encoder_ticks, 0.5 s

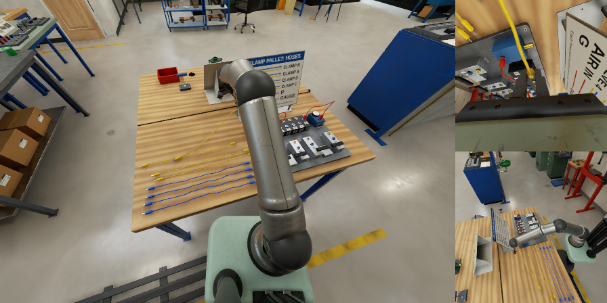R joints -18 47 -6 70 -26 70 -70, 670 43 173, 4 -50 -87, 100 6 0, 13. Torso joints 592. Base. Head 0 55. Camera 5 150 713, 58 0 -82, 0 -100 0
1849,2582,1974,2845,1748,2848,1249,13,592,0,0,2048,2049,2672

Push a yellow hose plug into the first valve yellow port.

1982,2538,2010,2771,1932,2939,1284,0,592,0,0,2048,2049,2672
